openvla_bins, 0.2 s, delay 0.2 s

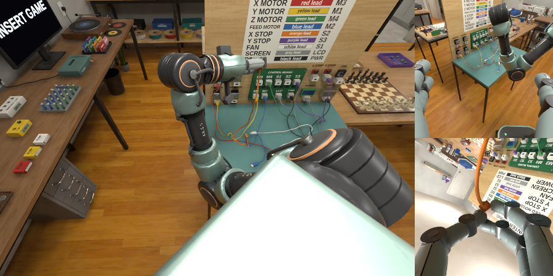R 134 -192 480, 79 -28 54, -60 -17 79, 0, tips 0 -5 142, 12 16 148, -12 1 141. L -351 31 221, 70 -33 63, 68 57 -46, 126, tips 0 75 145, 12 -74 147, -12 -74 147. Base. Camera 746, 0 -62 -78

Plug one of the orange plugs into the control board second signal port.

130 112 112 126 137 116 0 128 128 128 128 128 128 128 128 128 128 128 128 128 128 128 255 128 128 128 128 128 128 128 128 128 128 128 128
